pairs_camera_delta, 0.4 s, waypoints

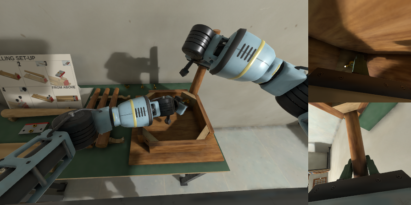R 231 -171 505, 50 3 87, -74 -51 44, 37. L 158 4 629, 55 -7 84, -74 -52 44, 0. Base. Camera 518, 0 -66 -75

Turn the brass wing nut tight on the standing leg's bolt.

R: position x=+1 y=+6 z=+6 rotation rx=-1.0 ry=-0.4 rz=+0.1 grip=-10 | L: position x=+4 y=-28 z=-32 rotation rx=+0.1 ry=+0.0 rz=+0.0 | base forward=+0 left=+0 turn_left=+0.0
